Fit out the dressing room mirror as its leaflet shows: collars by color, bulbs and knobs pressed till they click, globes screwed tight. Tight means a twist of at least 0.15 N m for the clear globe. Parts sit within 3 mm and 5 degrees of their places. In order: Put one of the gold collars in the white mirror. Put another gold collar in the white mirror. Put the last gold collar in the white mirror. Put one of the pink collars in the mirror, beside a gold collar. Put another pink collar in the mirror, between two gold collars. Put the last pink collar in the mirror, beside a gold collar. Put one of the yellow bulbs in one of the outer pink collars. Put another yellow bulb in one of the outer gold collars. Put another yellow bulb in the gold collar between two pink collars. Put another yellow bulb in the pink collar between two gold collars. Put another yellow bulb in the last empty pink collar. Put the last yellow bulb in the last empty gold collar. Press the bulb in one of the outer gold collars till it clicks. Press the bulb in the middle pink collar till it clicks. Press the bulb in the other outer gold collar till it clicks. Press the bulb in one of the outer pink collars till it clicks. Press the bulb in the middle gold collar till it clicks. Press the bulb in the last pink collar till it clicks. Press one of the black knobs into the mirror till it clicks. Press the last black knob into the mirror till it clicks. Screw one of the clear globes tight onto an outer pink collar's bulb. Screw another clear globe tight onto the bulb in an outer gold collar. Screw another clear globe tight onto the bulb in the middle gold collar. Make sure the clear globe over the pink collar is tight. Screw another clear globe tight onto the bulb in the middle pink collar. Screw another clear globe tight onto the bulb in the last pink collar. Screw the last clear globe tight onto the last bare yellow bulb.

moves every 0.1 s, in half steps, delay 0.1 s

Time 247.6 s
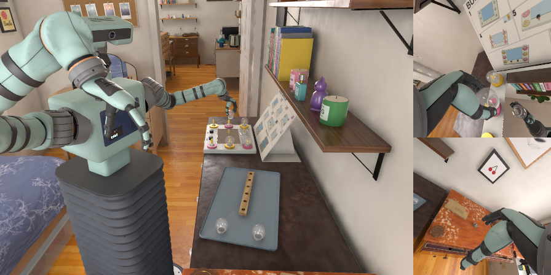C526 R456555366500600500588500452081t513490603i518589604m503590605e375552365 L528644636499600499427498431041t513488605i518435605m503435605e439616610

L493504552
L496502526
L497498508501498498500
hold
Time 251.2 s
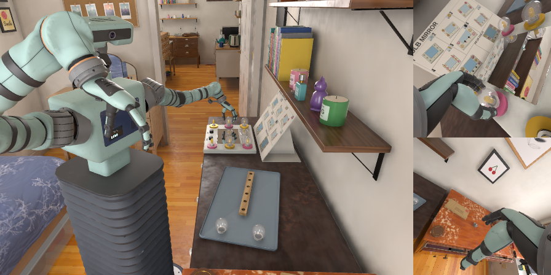C526 R456555366500600500588500452081t513490603i518589604m503590605e376552365 L526659645500600500410500544044t513489604i518432605m503433606e453613609

L481478507500484500500i500493500m500494500
L474482507500484500500t500504500
L476490489500484500500i499496500
L476494471500484500500i499500500
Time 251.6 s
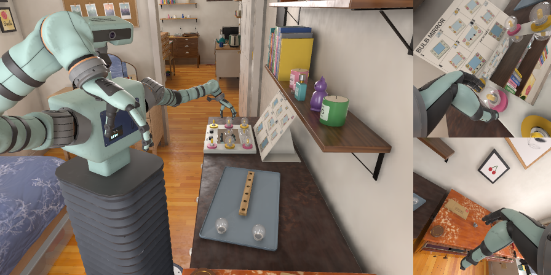C526 R456555366500600500588500452081t513490603i518589604m503590605e376552365 L524656646499600500406499535056t513494605i518426605m503427606e446613611

L473496468498484499500i500502500m501503499e443522497
L470498476498484499500m501505499
L469500490500484500500i500502500m501507499
L469498504499484502500m500509500
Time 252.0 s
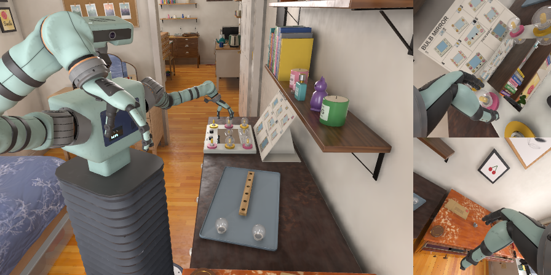C526 R456555366500600500588500452081t513490603i518589604m503590605e376552365 L519655641500600500403500523060t513495605i518425605m503421605e434617611

L474498519499482502500i500501500m499510500
L482500531500482500500m498509500
L494500536500482500500
L504500535500484500500m499499500
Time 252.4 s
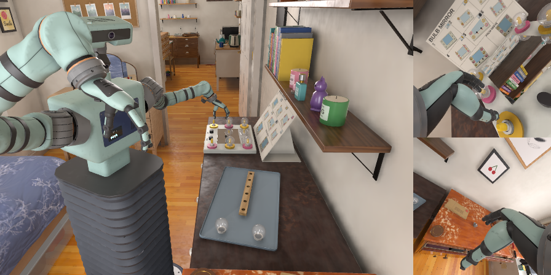C526 R456555366500600500588500452081t513490603i518589604m503590605e376552365 L513654642500600501401499511055t513495605i518426605m505429605e429617611

L512500529500484500500m499496500
L518500521500484500500
L525500509500484500500i500495500m500497500
L528500497502482501500i500493500
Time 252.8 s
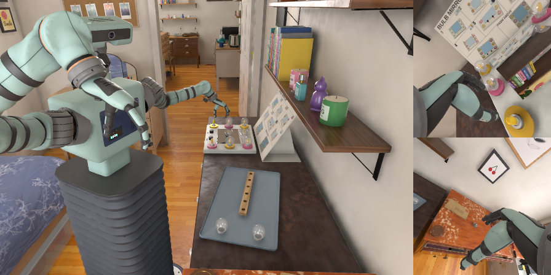C526 R456555366500600500588500452081t513490603i518589604m503590605e376552365 L515655650500600500400500497053t513495605i518431605m503428605e432616611

L528502482500482500500i501491500
L528502468500484500500i502490500
L521500456500486500500
L512498451500486500500
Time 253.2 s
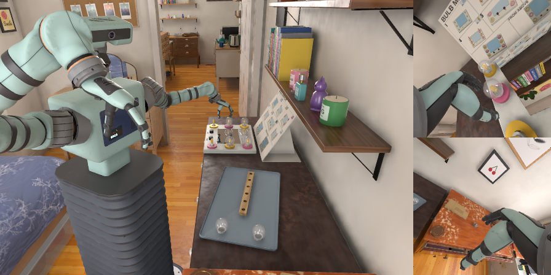C526 R456555367500600500588500452081t513490603i518589604m503590605e376552365 L521656647499600500401499483058t513495605i516423605m503427605e434616611

L500498455500486500500i502501500
L490498460500484500500i500504500
L482498469500484500500
L474498481499484502500m500507500
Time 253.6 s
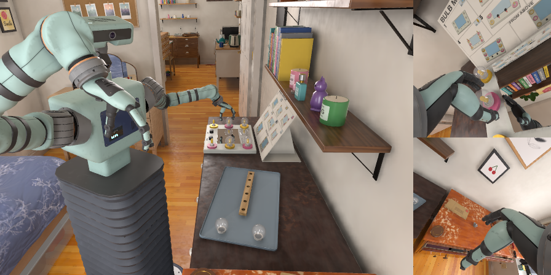C526 R456555366500600500588500452081t513490603i518589604m503590605e376552365 L522656638500600501404500471061t513495605i518423605m503421605e430617611

L470498495499484502500m500509500e475508494
L467498510499484502500i500501500m498510500
L469498526499482502500m498509500
L475502532500482500500
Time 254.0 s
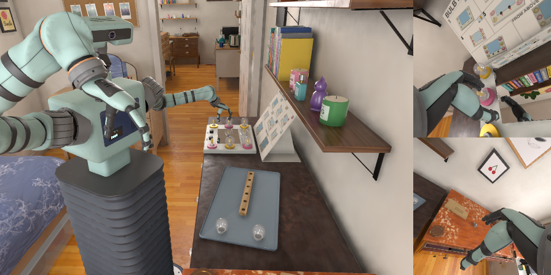C526 R456555366500600500588500452081t513490603i518589604m503590605e375552365 L517655636500600500408500460056t513495605i518426605m505428605e425618610

L488502533500484500500m499498500
L497500531500484500500m499496500
L509500527500484500500m500495500
L519500519500484500500i500495500
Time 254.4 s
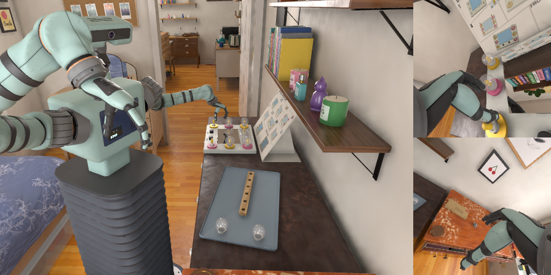C526 R456555366500600500588500452081t513490603i518589604m503590605e375552365 L514656643500600500414500449053t513495605i518430605m503429605e424618610

L528500508500484500500i500493500
L535500496500484500500i501491500
L538502481500484500500i502492500
L537502476500484500500
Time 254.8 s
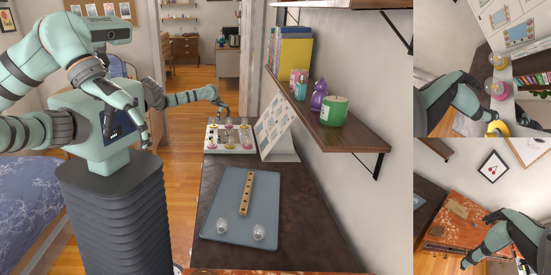C526 R456555366500600500588500452081t513490603i518589604m503590605e375552365 L519656645500600500421500438057t513495605i516426605m504426605e430618610

L530506490500484500500i502499501
L518512509500486500500i501502501
L509514513500492500500i500504500
L502516508
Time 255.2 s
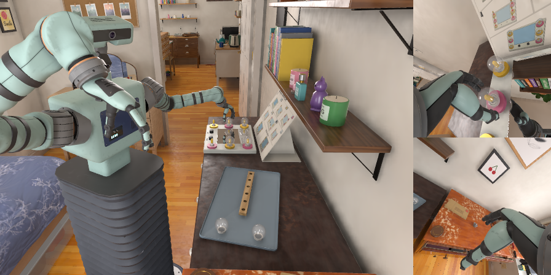C526 R456555366500600500588500452081t513490603i518589604m503590605e375552365 L526658644499600499429499429059t513495605i518422605m504426605e437620609

L500510504
hold
hold
hold
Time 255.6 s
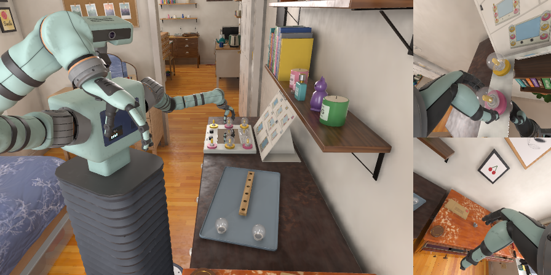C526 R456555366500600500588500452081t513490603i518589604m503590605e375552365 L526661645499600499430499428057t513495605i518426605m504426605e439620608

Lt500495500i500506500m500505500
L500496500500502500500
Li500506500m500505500
Lt499496500i500505500m500505500
Lt499496500i500505500m500505500
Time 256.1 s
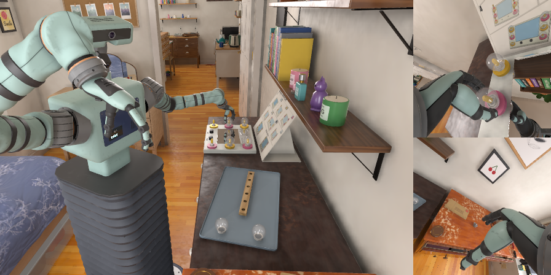C526 R456555366500600500588500452081t513490603i518589604m503590605e375552365 L527661645499600499430499429049t513492605i518431605m504430605e439620608

Lt500496500i500505500m500505500
Lt500501500i500499500m500505500
L496496500500504500500t500496500i500502500m499500500
L496496500500516500500t500489499i500506499m500502499
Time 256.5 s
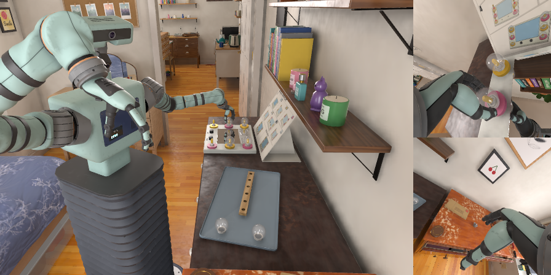C526 R456555366500600500588500452081t513490603i518589604m503590605e375552365 L527661645499600499430499429043t513490605i518434605m504435605e439620608

L497496498500530500500t501483498i499511499m500504499
L498496499501538498500i499511499m500505499
L497496501501538498500t500484497i499513498m500507499
L497496501500538500500t500483497
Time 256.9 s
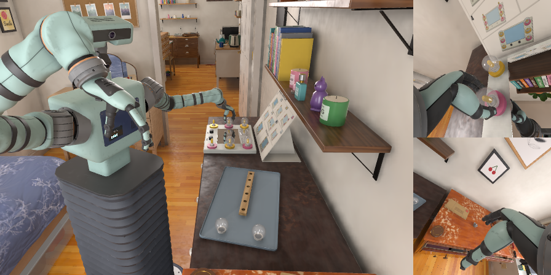C526 R456555366500600500588500452081t513490603i518589604m503590605e375552365 L527661645499600500417499445041t513488605i518434605m503434605e437619609

L497496501500538500500
L497496501500538500500
L497496501500538500500
L497496501500538500500
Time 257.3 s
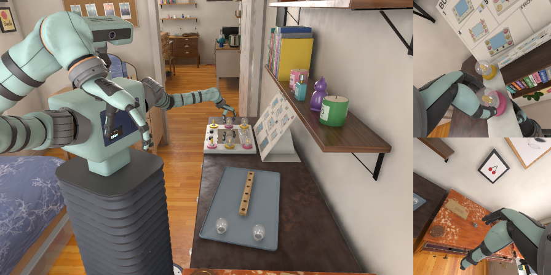C526 R456555366500600500588500452081t513490603i518589604m503590605e375552365 L527661645499600500404499471041t513488605i518435605m503435605e437617610

L497496501500538500500
L497496501500538500500
L497496501500538500500
L497496501500538500500
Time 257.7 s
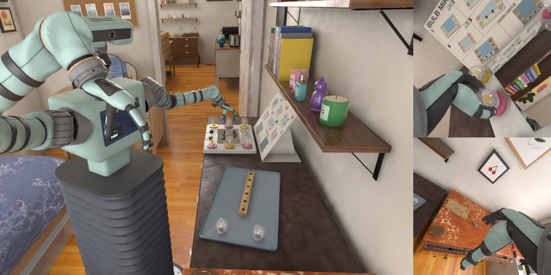C526 R456555366500600500588500452081t513490603i518589604m503590605e375552365 L526661645500600500400500500041t514488605i518435605m503435605e441616610

L497496501499538502500
L497496501499538502500t498483497
L497496501500538500500
L497496501500538500500
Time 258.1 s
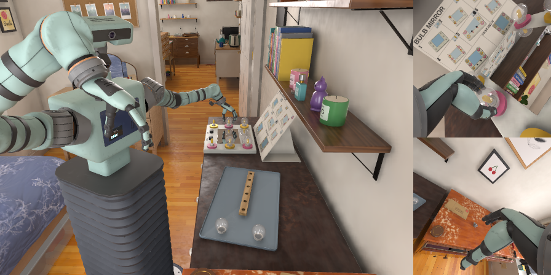C526 R456555366500600500588500452081t513490603i518589604m503590605e375552365 L526661645499600500404500529041t514488605i518435605m503435605e448615610

L497496501500534500500
L497494501502522501500
hold
hold
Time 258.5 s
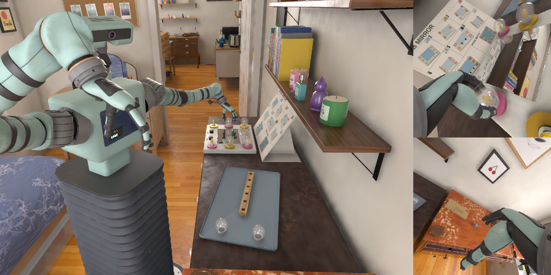C526 R456555366500600500588500452081t513490603i518589604m503590605e375552365 L526661645500600500414500551041t513488605i518435605m503435605e456612608

hold
L497496501500500500500
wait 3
L497496501500498500500t498490499i500507499m501504499
L497496501499496502500t500498500i500501500m500501500
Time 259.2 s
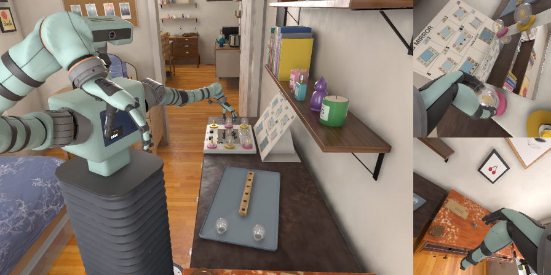C526 R456555366500600500588500452081t513490603i518589604m503590605e375552365 L526661645500600501414500551041t513488605i518435605m503435605e457611608

L499496502499494502500t500501500i500499500m500499500
L497496501500494500500t500501500i500498500m500498500
L497496501500494500500t500502500i500498500m500498500
L497496501500492500500t500502500i500498500m500497500
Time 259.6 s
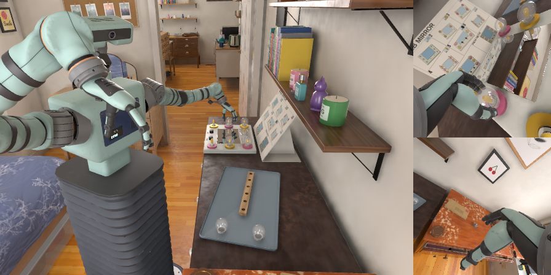C526 R456555366500600500588500452081t513490603i518589604m503590605e376552365 L526661645500600500412500548045t513490605i518432605m503433605e456612609

L498496499500476500500t500507500i499493500m500493500
L498496499500458500500i499492500m500493500
L497496498500442500500t500504500i500495500
L496496500500430500500
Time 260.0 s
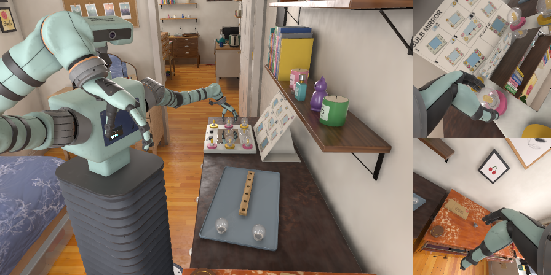C526 R456555366500600500588500452081t513490603i518589604m503590605e376552365 L527661645499600500403499526057t513495605i517426606m503427606e449614610

L497496501501424498500
L498496499501422498500e459500505
L499496497499422497500
L501496498499424497500
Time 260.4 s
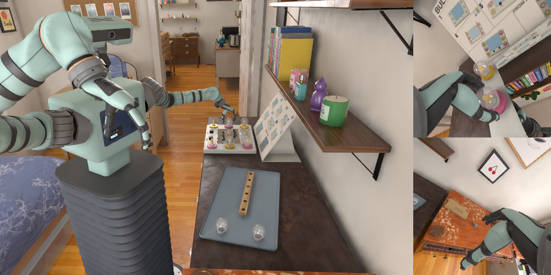C526 R456555366500600500588500452081t513490603i518589604m503590605e375552365 L526661645498600500403498475058t513496605i518425605m503425605e437615611

L500496500500434500500
L499496502500448500500
L497496501501472498500
L498496499501490498500
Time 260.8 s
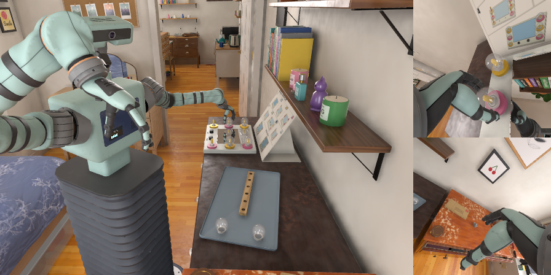C526 R456555366500600500588500452081t513490603i518589604m503590605e376552365 L526661645499600500428499430058t513496605i518425605m503425605e438615611

L498496499500498500500
hold
Lt500499500i500502500m500503500
L498496499500502500500t500496500i500504500m500505500
L498496499500504500500i500504500
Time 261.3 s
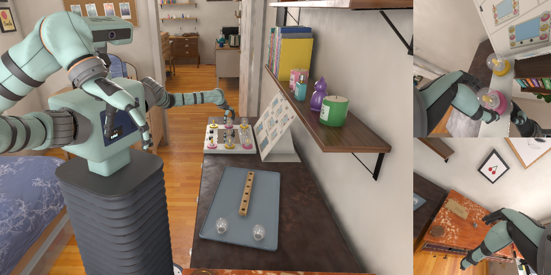C526 R456555366500600500588500452081t513490603i518589604m503590605e376552365 L526661645500600500430500429058t513496605i518426605m503426605e438616611

Li500504500m500505500
Lt499497500i500505500m500505500
Lt499497500i500505500m500505500
Lt500497500i500505500m500505500
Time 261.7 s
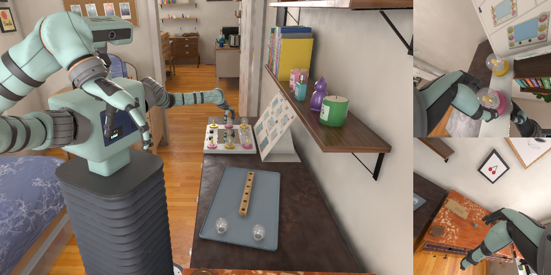C526 R456555366500600500588500452081t513490603i518589604m503590605e376552365 L527661645500600500428500430050t513493605i518430605m503431606e438615611

Lt500496500i500505500m500503500
L497498501500502500500i500499500m500500499
L497496501500516500500t500498500i500502500m500502500
L497496498500530500500t500492499i499506499m500504499
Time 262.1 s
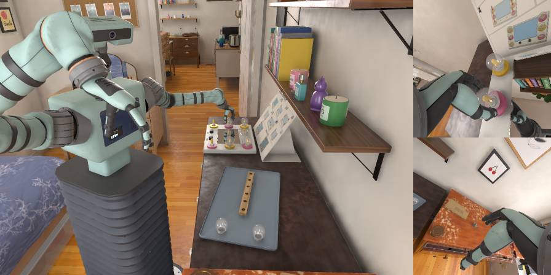C526 R456555366500600500588500452081t513490603i518589604m503590605e376552365 L527661645499600500427499432044t513490605i518433606m503434605e438615611

L497496498500536500500t500486498i499511498m500506499
L497496501500538500500t500484497i499511498m500507498
L497496501500540500500t500484497i500513498m500509498
L497496501498538499500
